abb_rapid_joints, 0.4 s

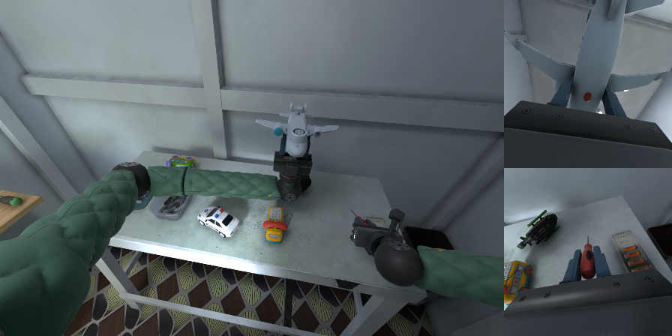R joints 70 68 -104 145 -4 -77 -83, 584 -268 143, 87 -2 -50, -3 -100 0, 22. L joints 66 27 -92 106 -114 -96 100, 650 -29 397, 0 0 100, 0 100 0, 51. Torso joints 665. Base. Head 9 39. Camera 146 11 684, 76 13 -64, 16 -99 0
T_ROB_R: MoveAbsJ [70.0,68.5,-104.5,144.5,-3.9,-77.2,-83.0], vmax, fine, tool0;
T_ROB_R: g_MoveTo 21.6;
T_ROB_L: MoveAbsJ [66.3,27.1,-91.8,105.8,-114.4,-96.4,99.5], vmax, fine, tool0;
T_ROB_L: g_MoveTo 51.3;
Set_torso [664.8];
Set_base [0.0,0.0,0.0];
Set_head [9.4,39.0];

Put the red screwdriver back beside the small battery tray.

T_ROB_R: MoveAbsJ [56.1,65.0,-113.4,140.0,-45.9,-86.9,-71.1], vmax, fine, tool0;
T_ROB_R: g_MoveTo 0.3;
T_ROB_L: MoveAbsJ [66.3,27.0,-91.8,105.7,-114.3,-96.4,99.6], vmax, fine, tool0;
T_ROB_L: g_MoveTo 41.3;
